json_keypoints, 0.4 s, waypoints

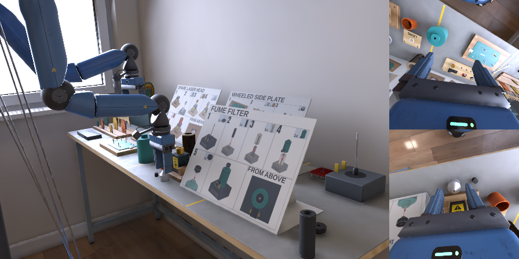R 374 -347 810, 0 0 -100, 26 97 0, 52. L 505 -53 991, 0 0 -100, 0 100 0, 94. Base. Camera -408 -1196 1208, 73 65 -23, 65 -76 -5
{"right": {"points": [374.2, -346.9, 930.5, 364.3, -381.8, 810.5, 383.1, -312.1, 810.4]}, "left": {"points": [505.4, -52.9, 1110.7, 505.4, 4.1, 990.7, 505.4, -109.9, 990.7]}, "base": [0.0, 0.0, 0.000]}

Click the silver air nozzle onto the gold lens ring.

{"right": {"points": [373.7, -346.6, 903.5, 363.7, -381.5, 783.5, 382.9, -311.9, 783.4]}, "left": {"points": [505.5, -53.1, 1110.6, 505.6, 3.9, 990.6, 505.6, -110.1, 990.6]}}
